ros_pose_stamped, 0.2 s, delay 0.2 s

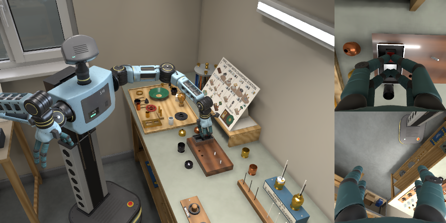R 267 -391 425, 0 0 -100, 0 100 0, 112, tips 19 -66 131, 19 66 131, -19 66 131, -19 -66 131. L 567 359 91, 6 8 -100, 78 -62 0, 0, tips 19 9 129, 19 -7 129, -19 -4 130, -19 7 130. Base. Camera 1021 -824 1175, -41 69 -59, 86 52 0
right_pose: {position: {x: 0.2672, y: -0.3910, z: 0.4245}, orientation: {x: 0.000, y: 1.000, z: 0.001, w: 0.001}}
right_gripper: {position: 0.1117}
right_thumb: {thumb_x: 0.0186, thumb_y: -0.0658, thumb_z: 0.1312}
right_index: {index_x: 0.0186, index_y: 0.0657, index_z: 0.1312}
right_middle: {middle_x: -0.0186, middle_y: 0.0657, middle_z: 0.1312}
right_ring: {ring_x: -0.0186, ring_y: -0.0657, ring_z: 0.1312}
left_pose: {position: {x: 0.5669, y: 0.3586, z: 0.0913}, orientation: {x: -0.900, y: -0.433, z: -0.042, w: 0.022}}
left_gripper: {position: 0.0000}
left_thumb: {thumb_x: 0.0190, thumb_y: 0.0088, thumb_z: 0.1288}
left_index: {index_x: 0.0186, index_y: -0.0071, index_z: 0.1288}
left_middle: {middle_x: -0.0186, middle_y: -0.0045, middle_z: 0.1298}
left_ring: {ring_x: -0.0186, ring_y: 0.0068, ring_z: 0.1299}
base: {forward: 0.0000, left: 0.0000, turn_left: 0.000}

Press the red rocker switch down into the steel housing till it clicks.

right_pose: {position: {x: 0.2724, y: -0.3893, z: 0.4242}, orientation: {x: 0.000, y: 1.000, z: 0.000, w: -0.002}}
left_pose: {position: {x: 0.5429, y: 0.3812, z: 0.1178}, orientation: {x: -0.887, y: -0.461, z: -0.028, w: 0.018}}
left_gripper: {position: 0.0542}
left_thumb: {thumb_x: 0.0190, thumb_y: 0.0366, thumb_z: 0.1310}
left_index: {index_x: 0.0186, index_y: -0.0350, index_z: 0.1306}
left_middle: {middle_x: -0.0186, middle_y: -0.0344, middle_z: 0.1308}
left_ring: {ring_x: -0.0186, ring_y: 0.0347, ring_z: 0.1308}
base: {forward: 0.0001, left: -0.0001, turn_left: -0.001}
